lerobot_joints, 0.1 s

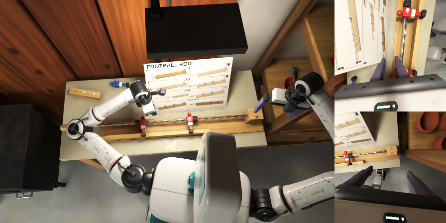R joints 149 43 -123 93 -50 100 -139, 414 -258 303, 0 0 -100, 0 -100 0, 128. L joints 77 64 -60 120 -85 99 -8, 398 255 113, 7 -15 -99, -89 -46 0, 34. Torso joints 213. Base. Camera 9 108 1216, 33 6 -94, 19 -98 0
{"right_j1.pos": 148.8, "right_j2.pos": 43.0, "right_j3.pos": -122.9, "right_j4.pos": 92.9, "right_j5.pos": -49.7, "right_j6.pos": 100.0, "right_j7.pos": -138.9, "right_grip.pos": 100, "left_j1.pos": 76.5, "left_j2.pos": 64.4, "left_j3.pos": -60.0, "left_j4.pos": 119.8, "left_j5.pos": -84.6, "left_j6.pos": 98.8, "left_j7.pos": -7.7, "left_grip.pos": 26, "t1.pos": 213.4, "forward.pos": 0.0, "left.pos": 0.0, "turn_left.pos": 0.0}

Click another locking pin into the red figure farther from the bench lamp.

{"right_j1.pos": 148.8, "right_j2.pos": 43.0, "right_j3.pos": -122.9, "right_j4.pos": 92.9, "right_j5.pos": -49.8, "right_j6.pos": 100.0, "right_j7.pos": -138.8, "right_grip.pos": 100, "left_j1.pos": 74.8, "left_j2.pos": 71.9, "left_j3.pos": -58.8, "left_j4.pos": 116.3, "left_j5.pos": -84.5, "left_j6.pos": 99.3, "left_j7.pos": -14.4, "left_grip.pos": 26, "t1.pos": 213.4, "forward.pos": 0.0, "left.pos": 0.0, "turn_left.pos": 0.0}
